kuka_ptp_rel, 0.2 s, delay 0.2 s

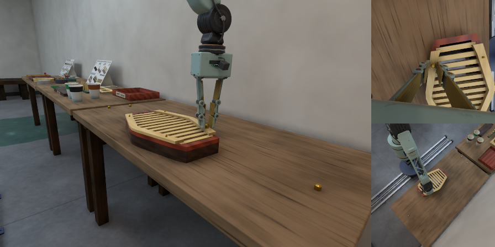R joints 16 49 94 0 37 95, 837 -231 92, 0 0 -100, -93 36 0, 26. Torso joints 144. Camera 273 -741 307, 64 71 -29, 75 -66 4

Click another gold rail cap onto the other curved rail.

PTP_REL {A1 2.19, A2 -0.02, A3 -2.00, A4 -0.06, A5 2.01, A6 -2.16}
GRIP(29.0)
